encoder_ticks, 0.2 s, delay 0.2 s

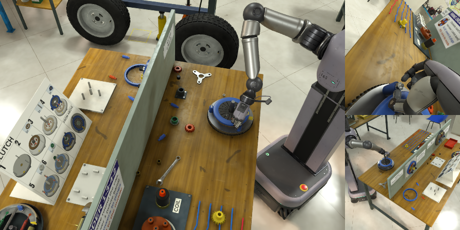R joints 123 47 24 123 24 31 -81, 464 -143 75, 4 1 -100, 95 31 5, 12, tips 15 22 90, 14 57 92, 5 37 62, -8 34 55. Torso joints 798. Base. Camera 1230 388 1244, -37 -51 -78, -80 60 0
3444,2582,2318,3448,2322,2400,1124,12,15,22,90,14,57,92,5,37,62,-8,34,55,798,0,0,2048

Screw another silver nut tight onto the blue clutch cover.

3472,2543,2238,3301,2178,1949,942,4,15,25,91,14,51,92,5,37,62,-9,34,55,798,0,0,2048
